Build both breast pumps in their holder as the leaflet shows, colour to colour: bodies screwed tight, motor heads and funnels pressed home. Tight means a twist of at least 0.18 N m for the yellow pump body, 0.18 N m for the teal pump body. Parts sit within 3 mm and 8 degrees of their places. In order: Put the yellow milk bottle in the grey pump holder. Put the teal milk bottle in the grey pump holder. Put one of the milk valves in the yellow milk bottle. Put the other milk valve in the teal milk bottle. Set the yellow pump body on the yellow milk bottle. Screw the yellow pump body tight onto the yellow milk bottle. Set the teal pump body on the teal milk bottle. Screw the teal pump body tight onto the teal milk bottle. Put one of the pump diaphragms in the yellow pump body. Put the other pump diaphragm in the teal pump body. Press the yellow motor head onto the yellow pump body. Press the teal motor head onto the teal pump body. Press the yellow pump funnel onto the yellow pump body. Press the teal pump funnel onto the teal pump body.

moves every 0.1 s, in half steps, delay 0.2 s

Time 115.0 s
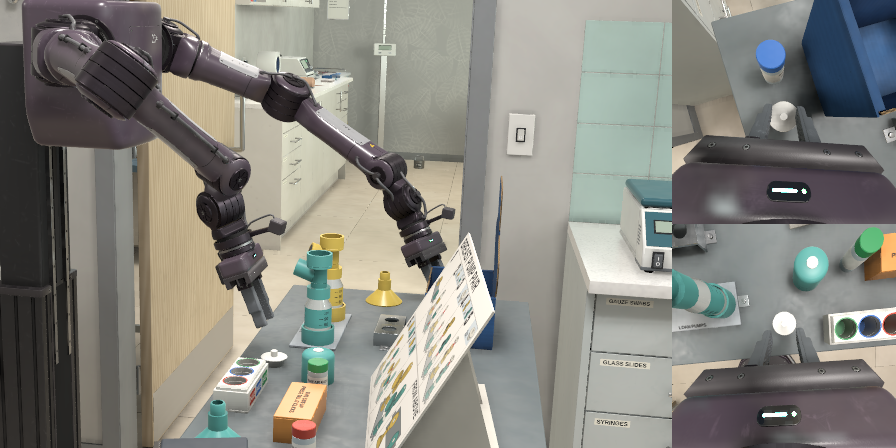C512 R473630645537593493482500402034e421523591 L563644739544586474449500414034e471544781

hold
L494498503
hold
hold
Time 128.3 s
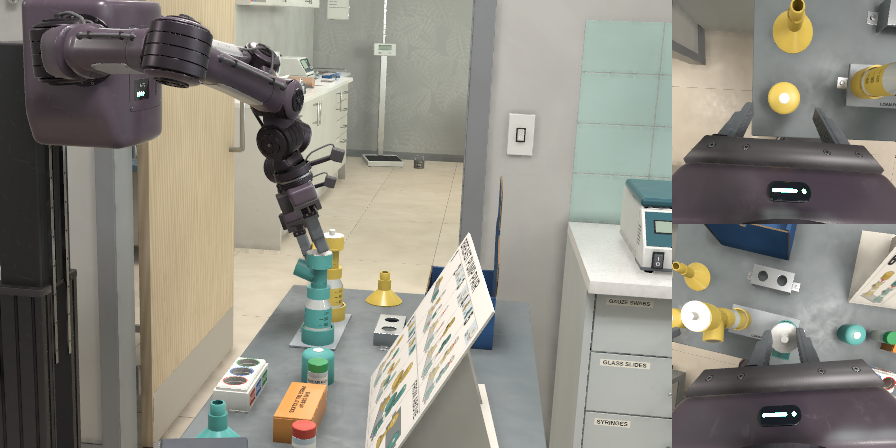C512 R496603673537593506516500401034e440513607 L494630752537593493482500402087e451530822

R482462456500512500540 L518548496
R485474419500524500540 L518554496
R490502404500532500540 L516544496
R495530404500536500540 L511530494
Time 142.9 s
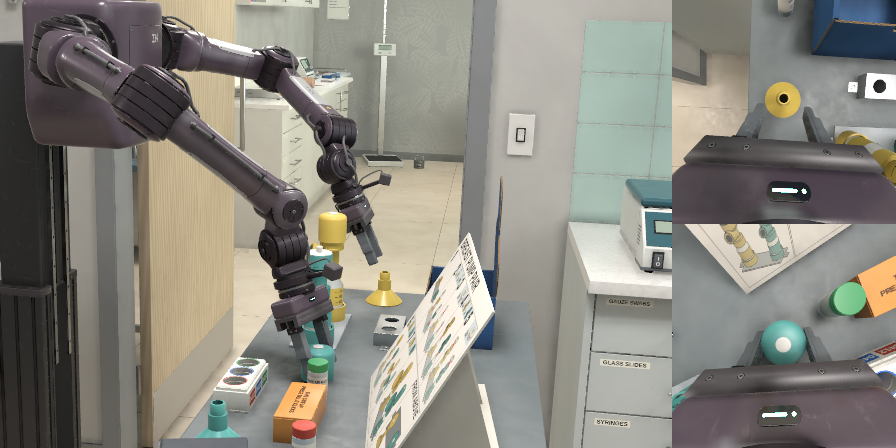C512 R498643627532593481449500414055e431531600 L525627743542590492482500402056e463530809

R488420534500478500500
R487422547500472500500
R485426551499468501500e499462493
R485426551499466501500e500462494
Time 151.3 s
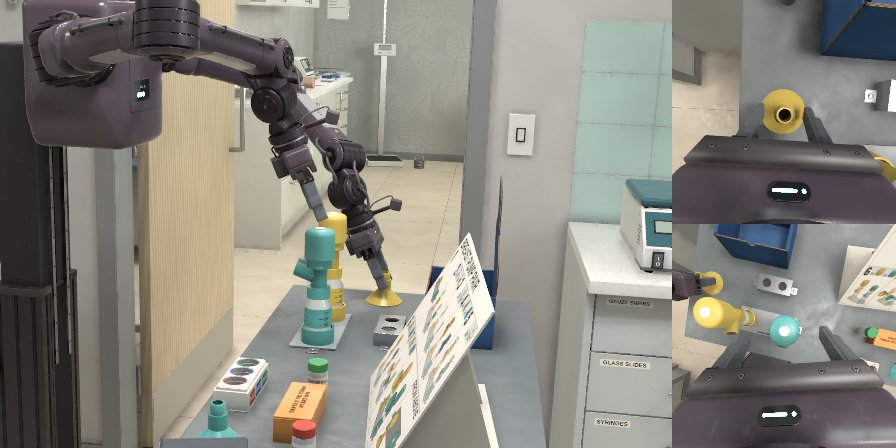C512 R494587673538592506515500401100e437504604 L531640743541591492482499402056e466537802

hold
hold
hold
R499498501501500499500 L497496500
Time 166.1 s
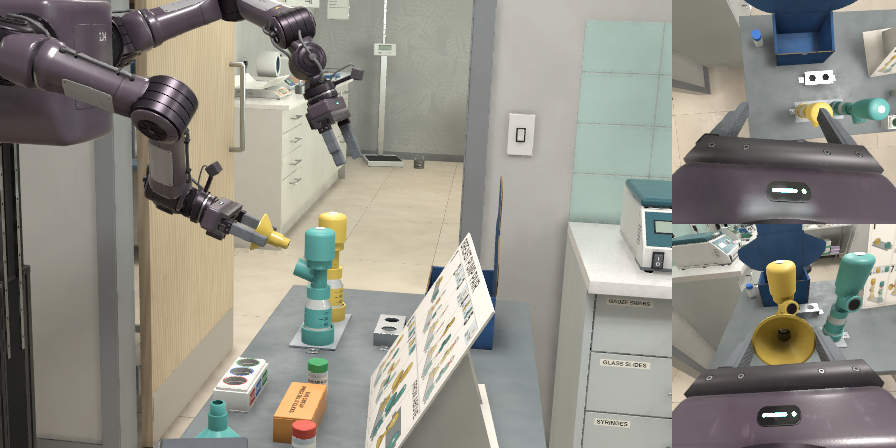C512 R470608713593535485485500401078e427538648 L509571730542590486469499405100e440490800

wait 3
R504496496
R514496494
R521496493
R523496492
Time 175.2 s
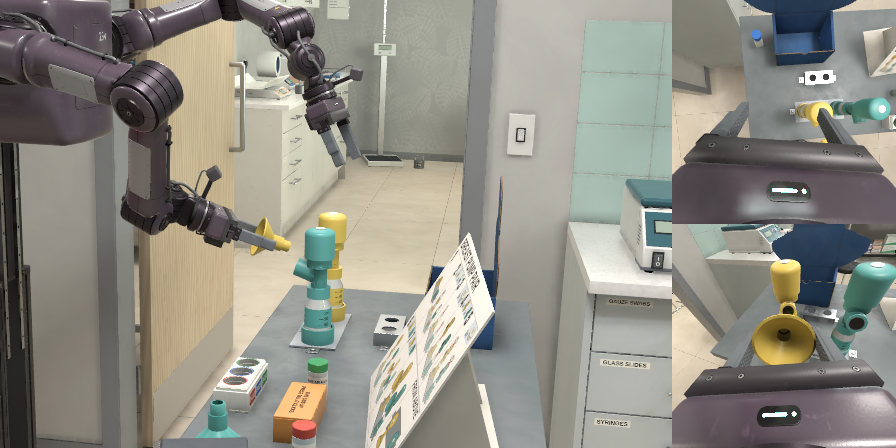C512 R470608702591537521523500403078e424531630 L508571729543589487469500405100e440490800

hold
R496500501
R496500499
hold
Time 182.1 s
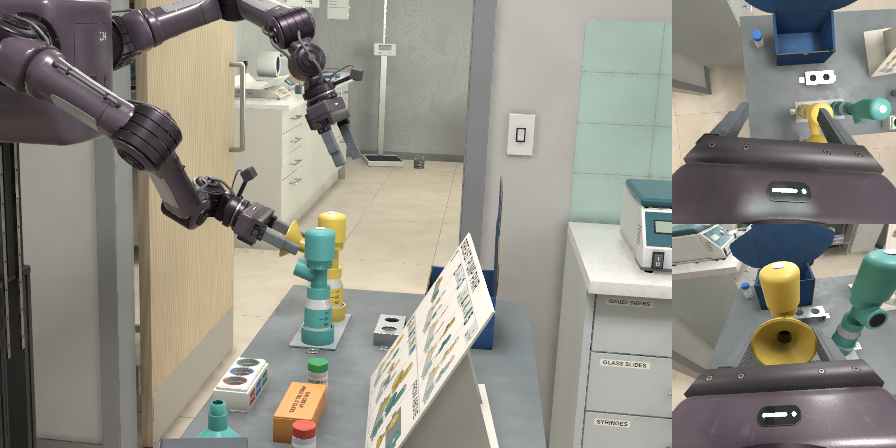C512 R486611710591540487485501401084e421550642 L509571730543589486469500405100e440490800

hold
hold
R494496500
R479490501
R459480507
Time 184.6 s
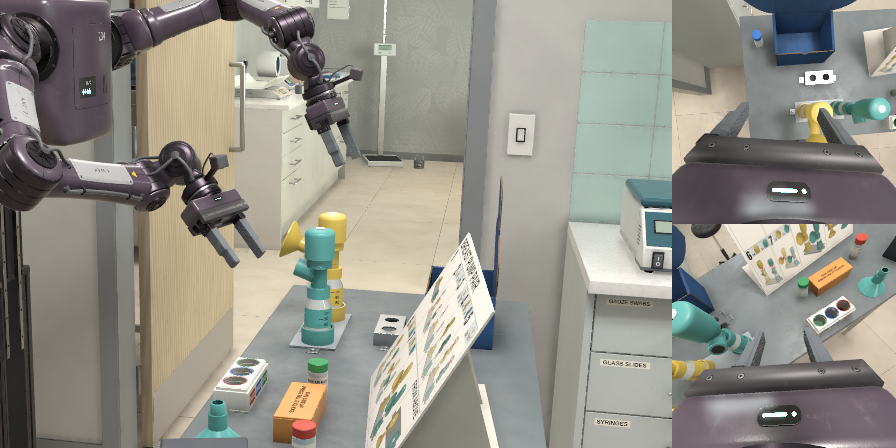C512 R465603645560569460439507421056e382560604 L508571730543589487469500405100e440490800

R492520429504512504500
R491522425503512506500e427552560
R494524416504512507500e436546566
R491532402506514509500e448542570
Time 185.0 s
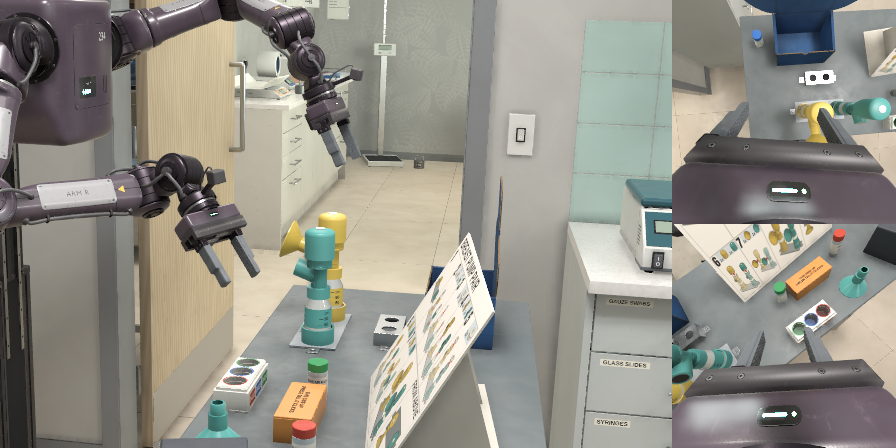C512 R464608629553573457432507427056e361576615 L508571730543589487469500405100e440490800

R491532397507516507500e474532565
R491532397507516507500
R490532398506516509500
R490530401506514509500
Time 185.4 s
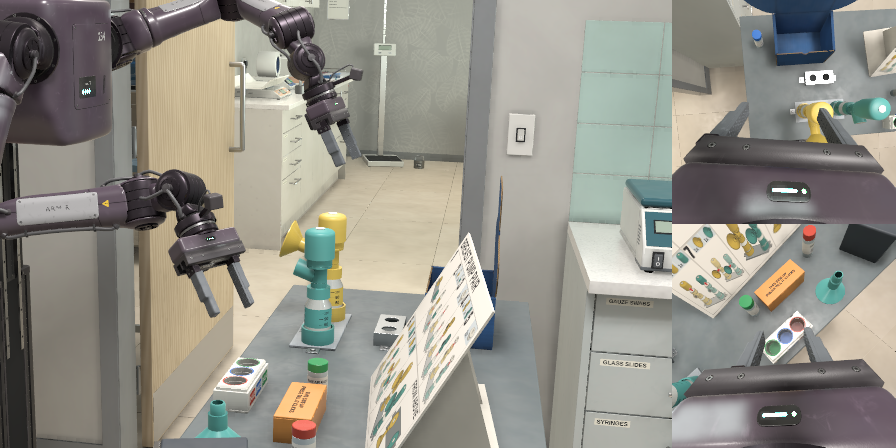C512 R462615607543578456424505435056e350585629 L508571730543589487469500405100e440490800

R491528399504514507500
R491530402504514507500e540498492
R491526411504514507500e541494482
R491520425506512506500e541494485
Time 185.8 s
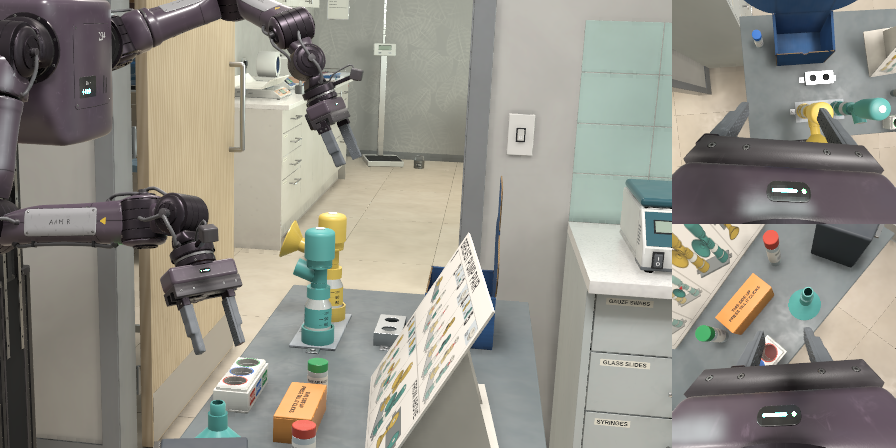C512 R460623585533583455417502444056e355588637 L509571730543589487469500405100e440490800

R495514449504508504500e531494489
R495506469
R496500487
hold
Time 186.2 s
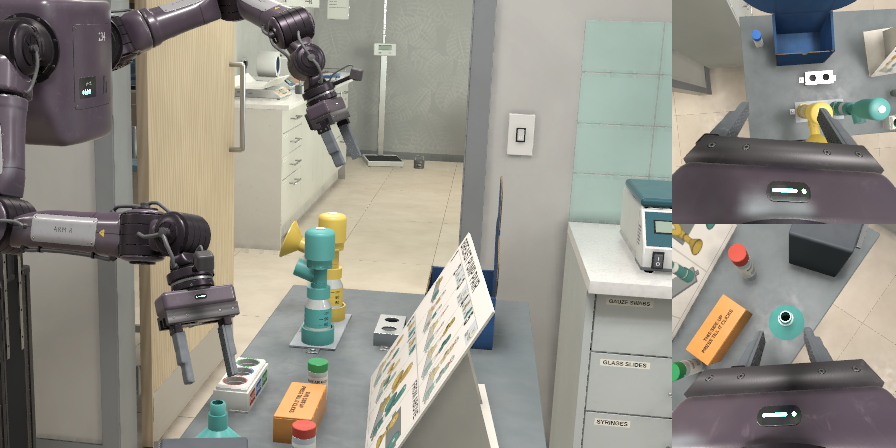C512 R459627570526586456413500450056e363587635 L509571729543589487469500405100e440490800

R499496501500502500500
R499498501
hold
hold
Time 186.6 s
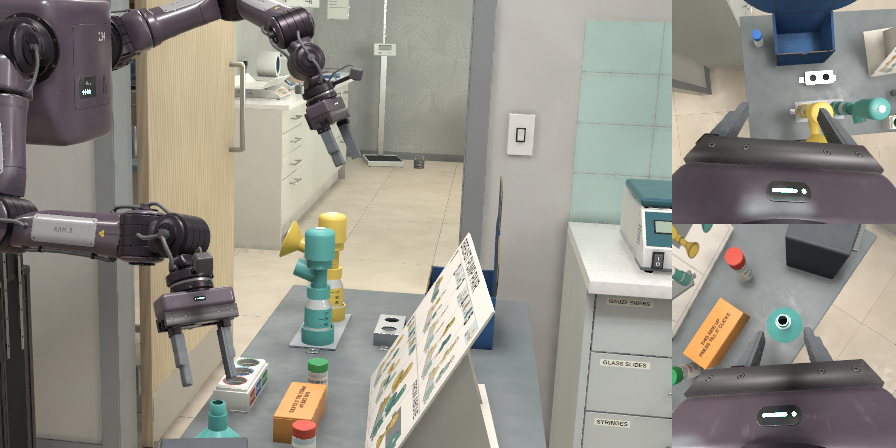C512 R459627569525586456413500451056e364587634 L508571730543589487469500405100e440490800

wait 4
R500496503
hold
hold
R497500500
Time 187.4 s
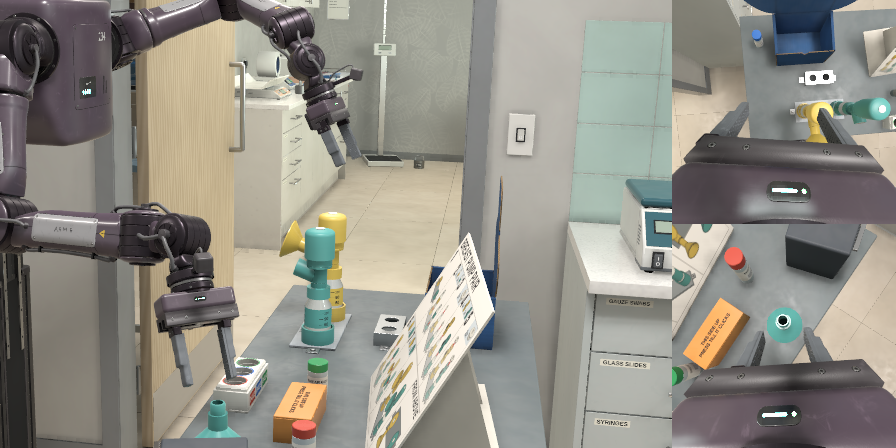C512 R459627569525586456413500451056e364587634 L508571730543589487469500405100e440490800

R501514493
R509530486
R513540479497500500500
R514546478
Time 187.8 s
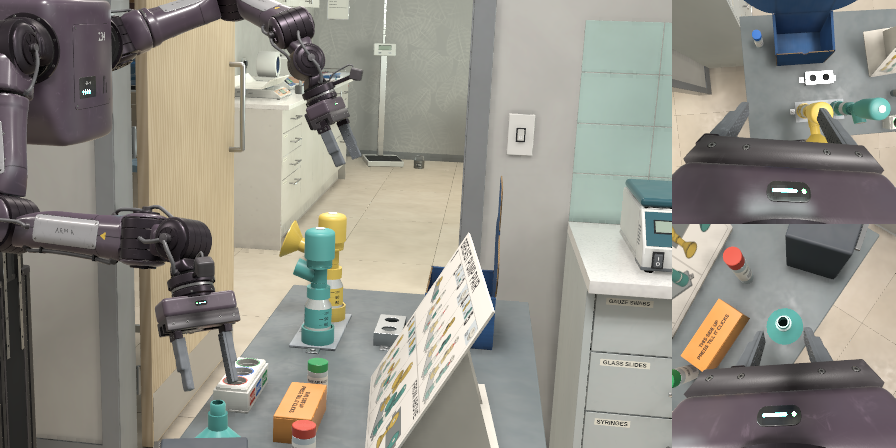C512 R460630568525586456413500451056e364587634 L508571730543589487469500405100e440490800

R510538482
R507524487
R501510496
R499500501
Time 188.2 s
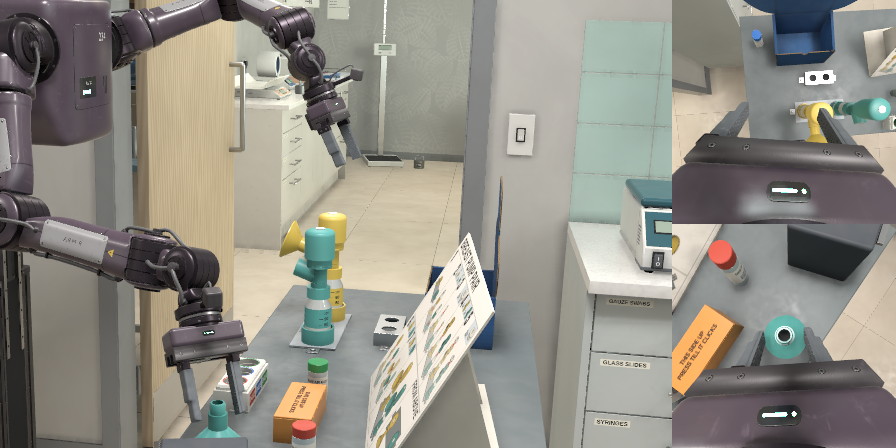C512 R463639563525586455413499451056e369585632 L509571729543590487469500405100e440490800

hold
hold
hold
R499498501500500500465
hold
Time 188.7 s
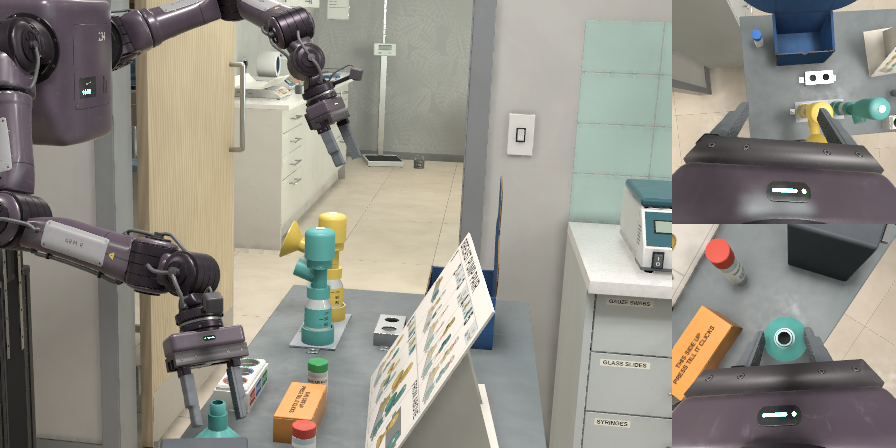C512 R463640562525585455413500451056e369585631 L508571730543589487469500405100e440490800

hold
hold
hold
hold
hold
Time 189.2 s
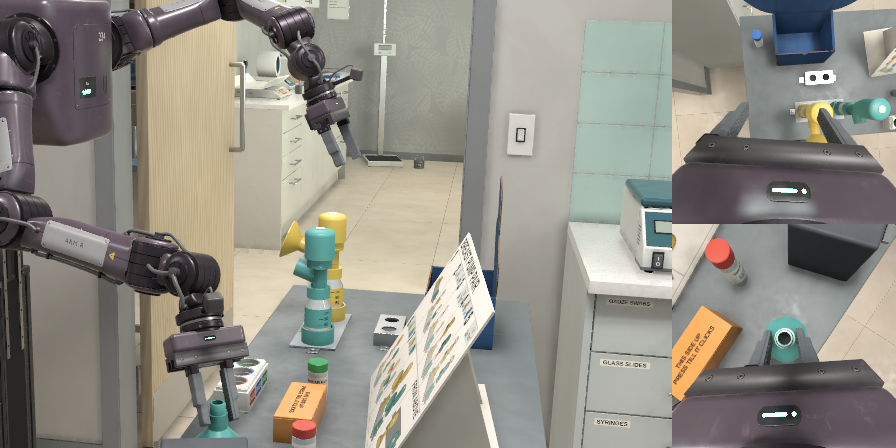C512 R463640562525586455413500451027e370585631 L509571730543589487469500405100e440490800

hold
R499488501 L493500493496502496500
R499468501 L486502477489510489500
R507446507499496496500e507500504 L474504459482520479500
R528430517499494490500 L461506437472528469500
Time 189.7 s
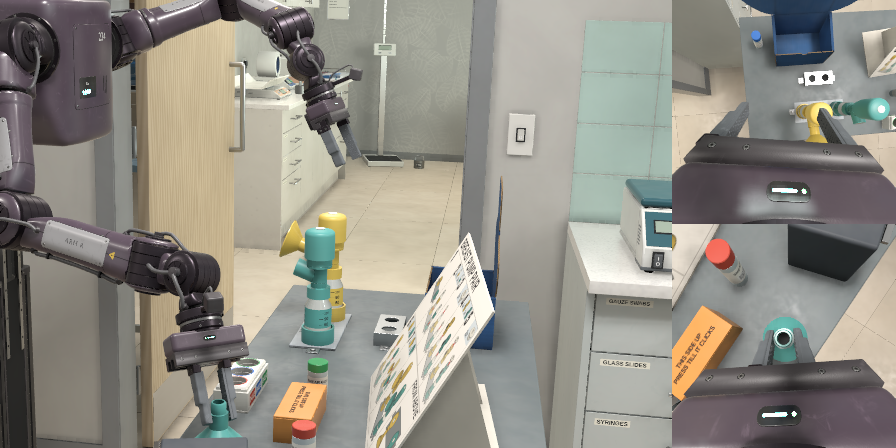C512 R463639562525586455413500451026e370585631 L508571729544589485469500405100e440490801

R552424527497490486500 L453506423466532463500
R570430535495486480500 L451506419464536460500
R580438539496484476500 L450504417464536460500e495562530
R584438540496484476500 L449504419462536461500e501562516
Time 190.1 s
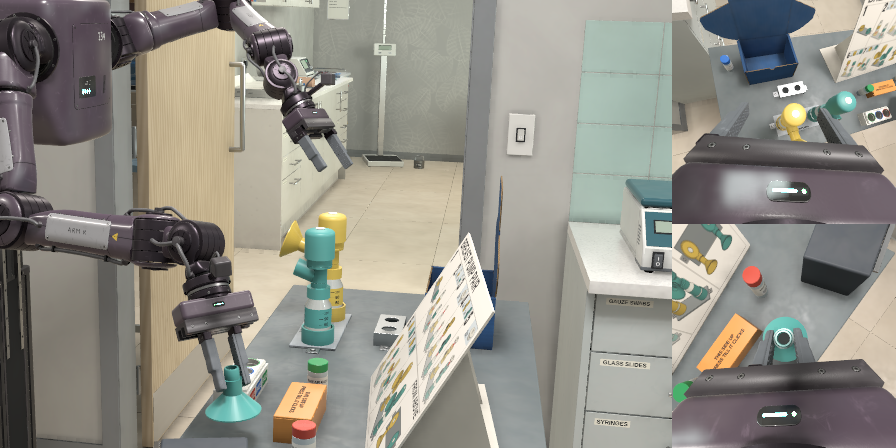C512 R469625565533583455415505447026e371585632 L501573715556573460450491414100e437497810

R583436542496484476500 L446502419461536460500e510576502
R579436543496484476500e521494507 L446502422462536459500e516592485
R576436549497482475500e530488505 L447502429464534460500
R572438553499480476500 L448500436468530464500
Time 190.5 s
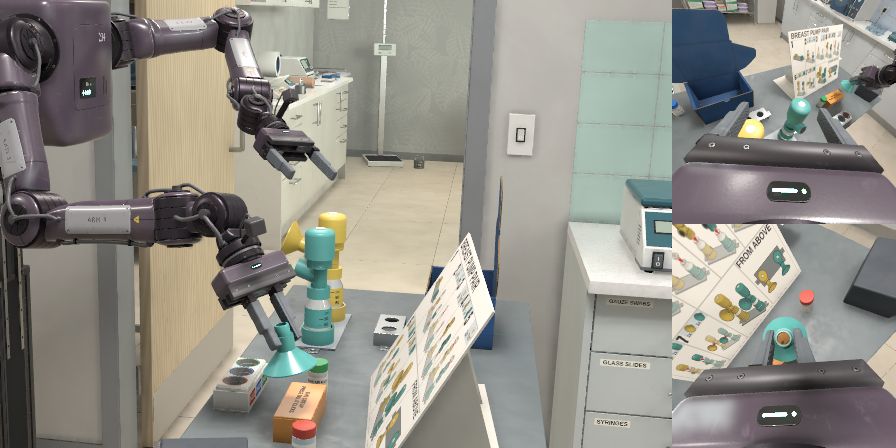C512 R488612574552574457424517437026e378585635 L490574697557540428426489434100e437512814

R567438560502480476500 L457500447473524470500
R564438566504478476500 L469502466482516479500
R560438573506476477500 L480500483490510487500
R553438580507476479500e539492532
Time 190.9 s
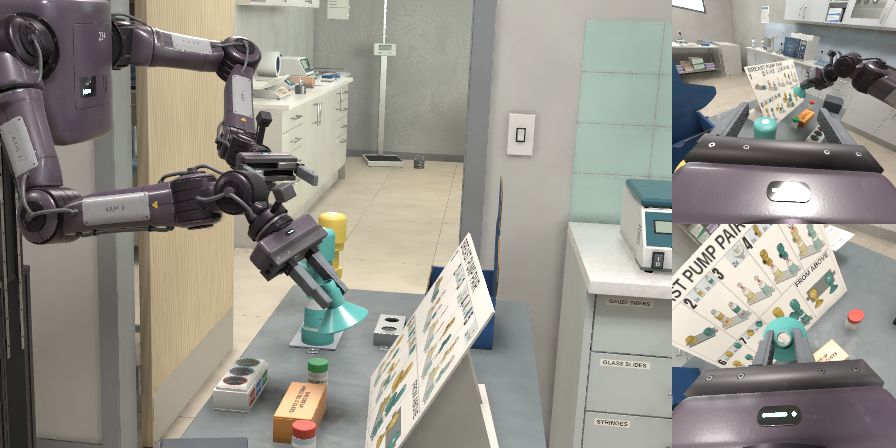C512 R505598586570562466439529427026e383583638 L480574682546507411411497454100e442527806

R547438583509474480500e541490536
R546440584509474480500e542486532
R544442585510474482500e541482527
R540444590511472483500e542478526 L497500500
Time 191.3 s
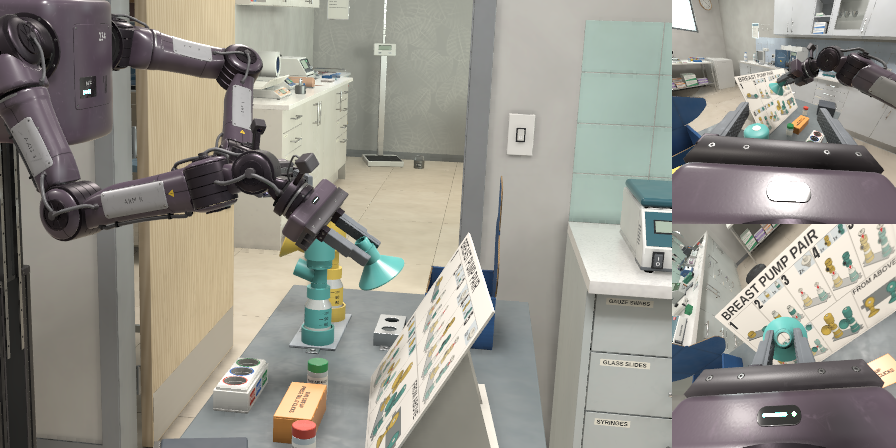C512 R518585603584551484459542419026e391582645 L478574680542500409409500458100e442530804

R533448594514468486500e544476524
R524450599517466486500e545474523
R512456603520464492500e544470522
R500464609523460497500e544464516
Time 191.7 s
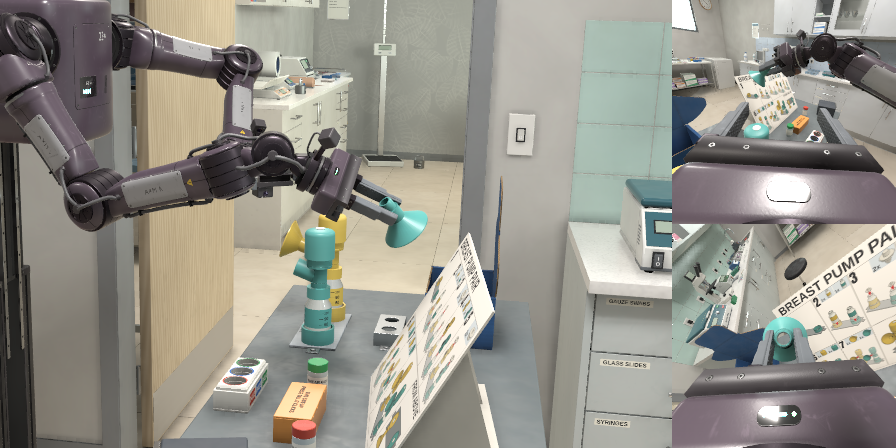C512 R527573623591540507483553417026e399578651 L477575680542501409409500458100e442531804

R486474612525458503500e544462510
R471482610528454509500e542460503
R461490594527458513500e538460493
R460498567524466516500e527468479
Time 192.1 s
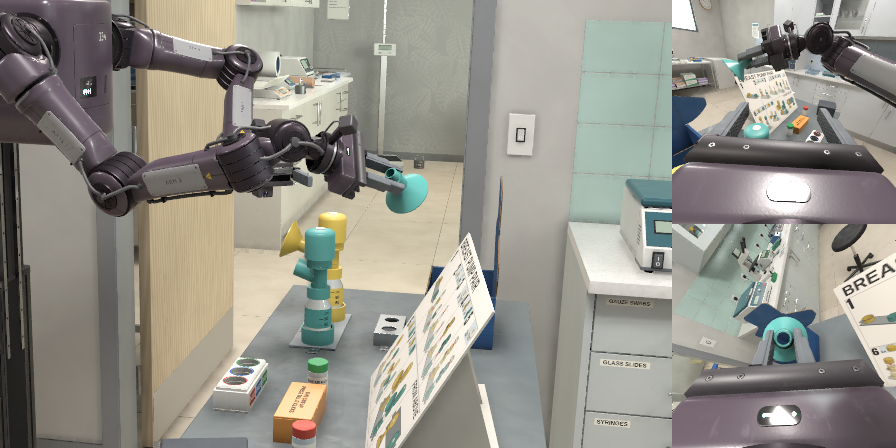C512 R528565647585533540508567426026e408571656 L477575680542501409409500458100e442531804

R461502549520472517500e512478452
R460504542518474519500e494488414
R452510533518474524500e480484385
R438522525521474533500e479472381
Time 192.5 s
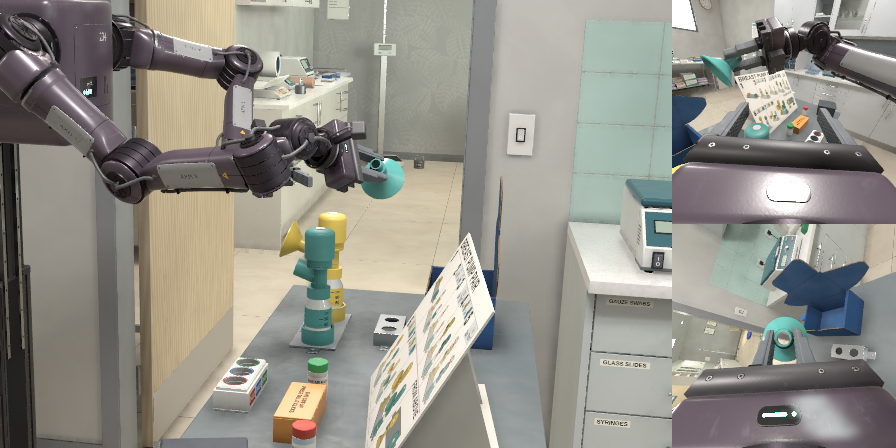C512 R521564664567531567518581444026e413566652 L478575680542501409409500458100e442531804

R432526519521474538500e483456397
R425528512522476545500e490444407
R419528501523476553500e494430416 L499498501
R417526489522478557500e501424432
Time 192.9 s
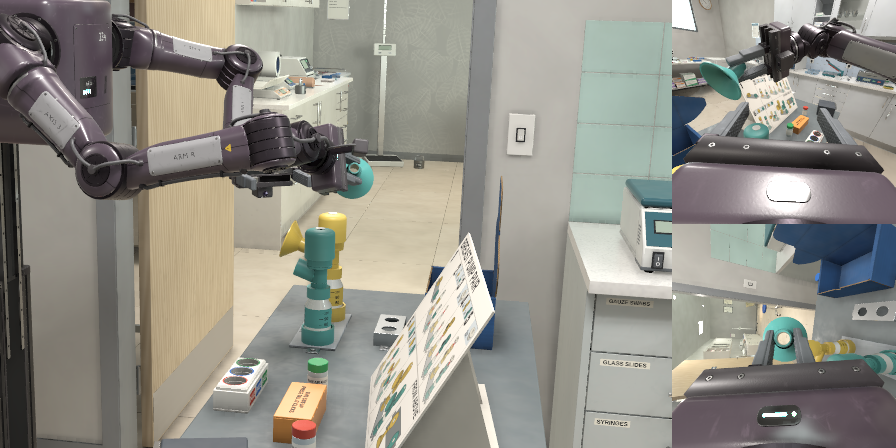C512 R509567671545533583508591460026e408561629 L477575680542501409409500458100e442530804

R421522479519482557500e505424451
R428518475516486554500e510430468
R445512478512490541500e513446485
R463506488508494526500e513464496
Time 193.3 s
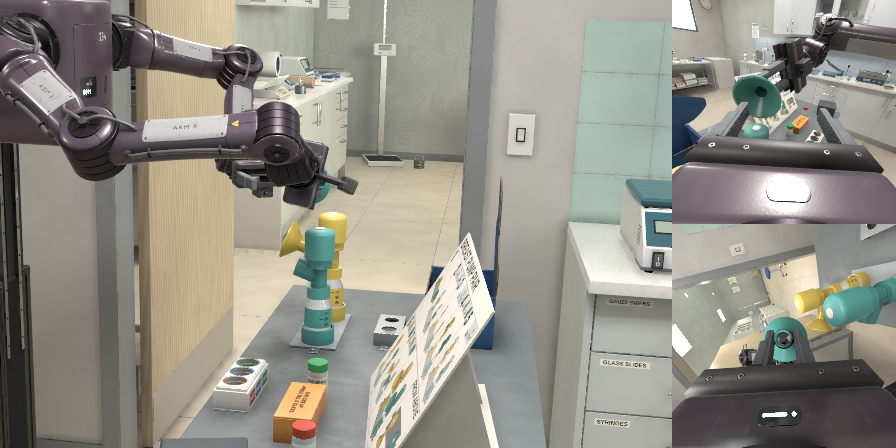C512 R492573670516530594474593475026e407547613 L478574680542501409409500458100e442530804

R480502497504496513500e510478504
Re510488507
hold
hold
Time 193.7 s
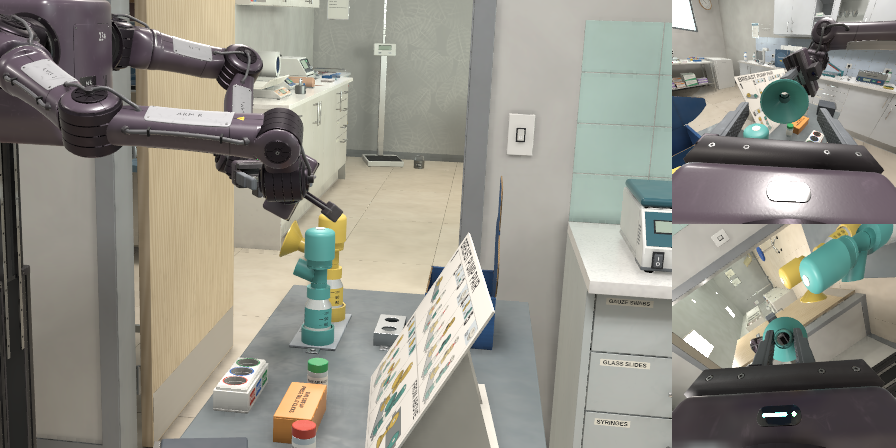C512 R484575666505525597455587479026e407539610 L477574680542501409409500458100e442531804

R494498506
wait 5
R493498504 L499500504
R491498506
hold
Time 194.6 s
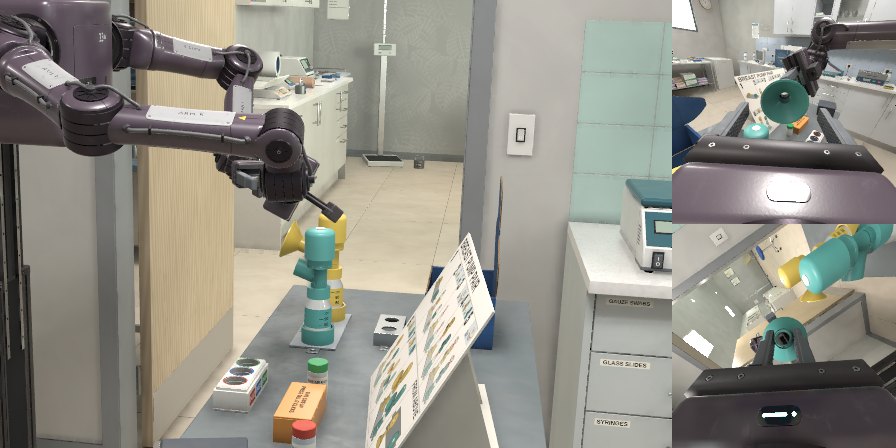C512 R484575666505526597455587479026e408539610 L478574680542501409409500458100e442531804

hold
L499498499
L503498486
L509498472497500500500
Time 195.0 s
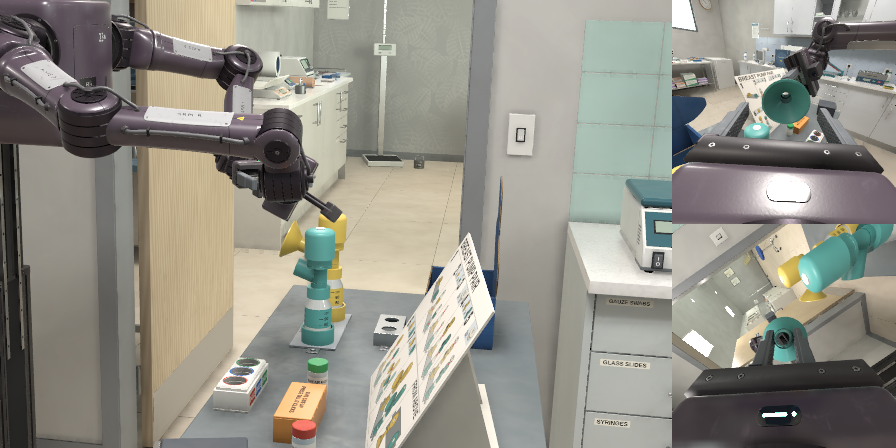C512 R484575666505526597455587479026e407540610 L478575680542501409409500458100e442531804

L512496461
L513498459
L512498466
L509498477
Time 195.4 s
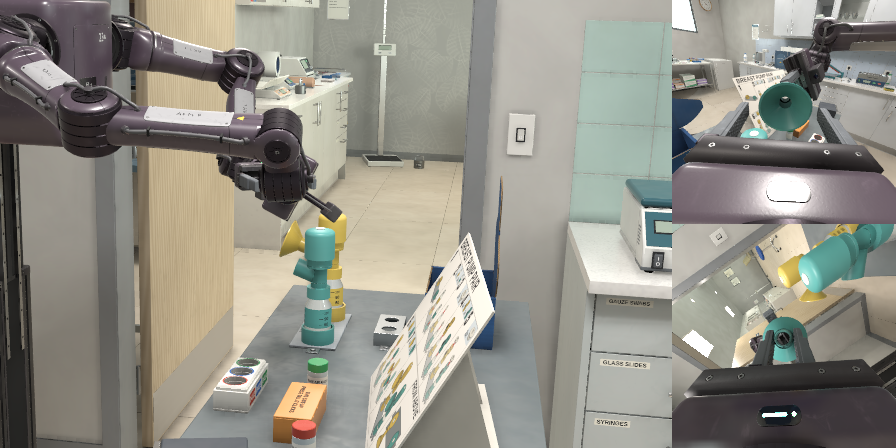C512 R484575667505526597455587479026e407540610 L480574674542499409409500458100e444532799

L503498492
hold
L497498503
L497498503500500500466
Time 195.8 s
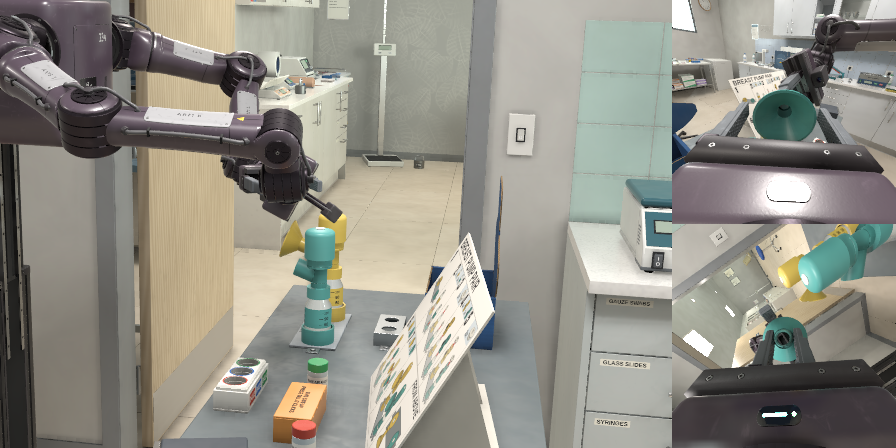C512 R484575666505526597455587479026e407540610 L482574668542500409409500458100e446534794

L499498501
hold
hold
hold
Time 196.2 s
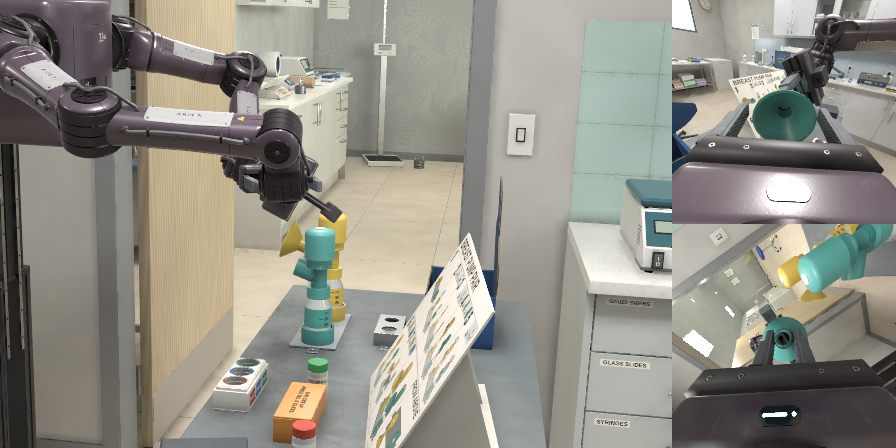C512 R484575666505526597455587479026e407540610 L482574668542500409409500458100e446534794

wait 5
R496498504500500500530
hold
hold
hold
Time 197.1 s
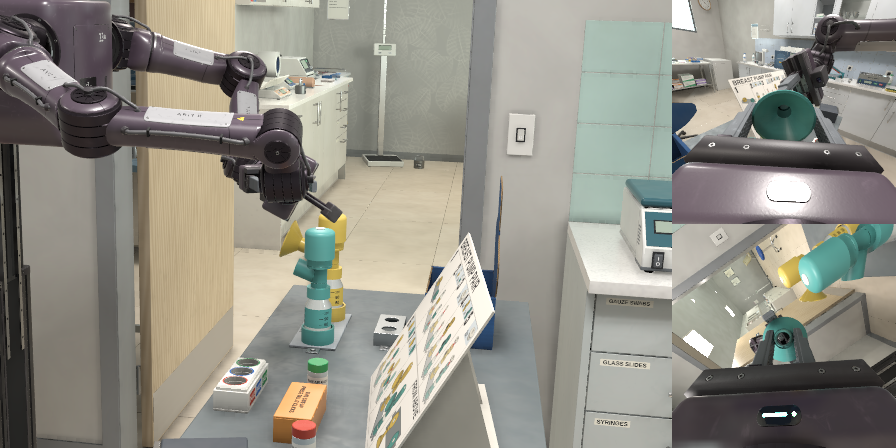C512 R484575666505525597455587479026e407540610 L482574668542500409409500458079e446534794

hold
hold
hold
L497498503
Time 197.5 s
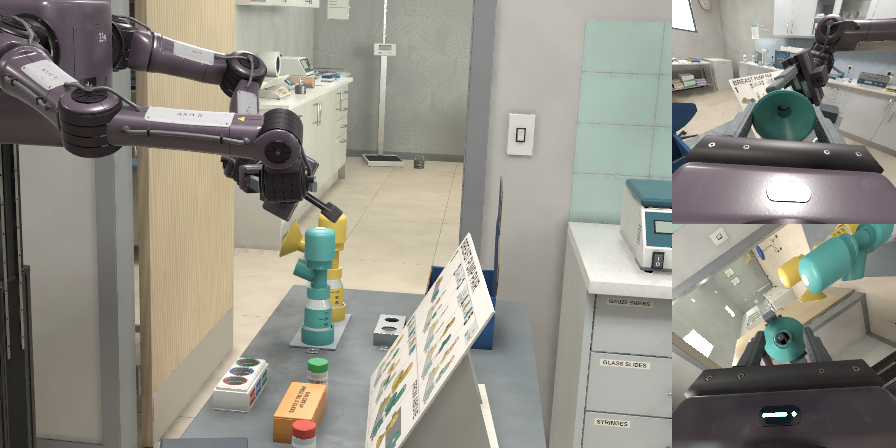C512 R484575666505525597455587479056e407540610 L482574668542500409409500458079e446534794

R494494494 L491492508500496500500
R493490479 L483482520501492501500e498486513
R492490477 L481482521501492501500e500480511
R493494490 L490490513e506478494
Le510478482
